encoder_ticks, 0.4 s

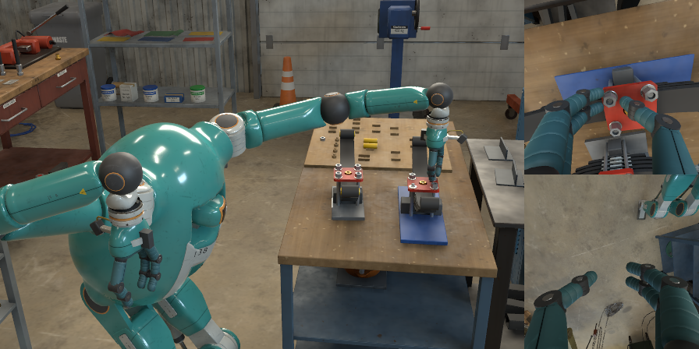R joints 115 136 -63 122 121 -108 -71, 267 -460 233, 0 0 -100, 0 100 0, 40, tips 0 -29 145, 12 28 146, -12 28 146. L joints 107 71 -62 46 -93 102 -87, 621 477 126, 0 1 -100, 5 -100 -1, 22, tips 0 20 145, 12 -19 147, -12 -19 146. Torso joints 383. Base. Camera 896 -1214 886, -40 82 -41, 91 42 -4
3356,3592,1334,3437,3426,820,1245,40,0,-29,145,12,28,146,-12,28,146,3263,2850,1343,2568,985,3206,1056,22,0,20,145,12,-19,147,-12,-19,146,383,0,0,2048

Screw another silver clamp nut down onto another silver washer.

3356,3593,1334,3437,3426,820,1245,41,0,-29,145,12,28,146,-12,27,146,3265,2841,1350,2550,975,3210,1646,22,0,21,145,12,-19,147,-12,-19,147,383,0,0,2048
